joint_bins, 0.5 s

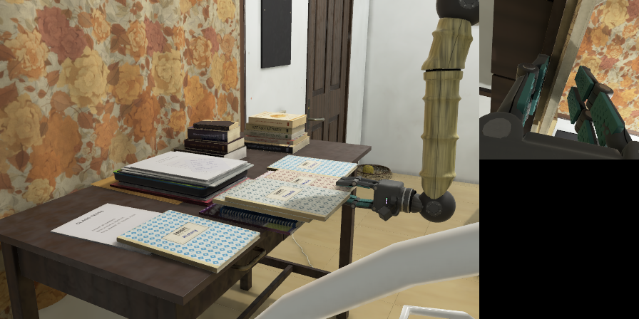R joints 120 18 -2 120 18 94 83, 746 -463 17, 82 -57 0, 1 0 100, 36. Torso joints 504. Base. Camera 1115 668 426, -7 -96 -27, -100 8 -1

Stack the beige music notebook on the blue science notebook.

128 126 127 128 129 127 130 0 127 128 128 128
